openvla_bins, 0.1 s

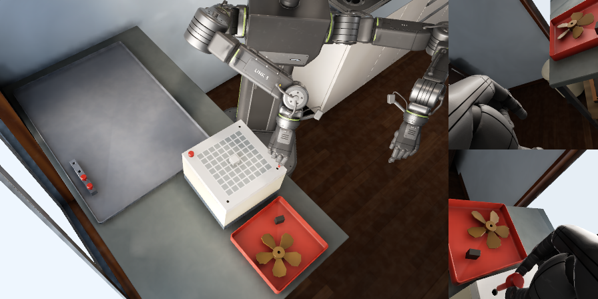R 166 28 1075, -5 52 85, -26 82 -51, 6, tips 13 25 104, 13 50 105, 6 38 52, -9 35 47, -18 35 43. L 510 11 1118, -5 53 85, 30 -80 52, 24, tips 12 -14 104, 12 -65 105, 6 -37 62, -8 -34 55, -18 -33 50. Base. Camera 1138, 5 -52 -85

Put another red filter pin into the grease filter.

128 128 129 130 129 127 0 128 128 128 128 128 128 128 128 128 128 128 128 128 128 128 128 128 128 128 128 128 78 128 128 128 128 128 128 128 128 128 128 128 128 128 128 128 128 128 128
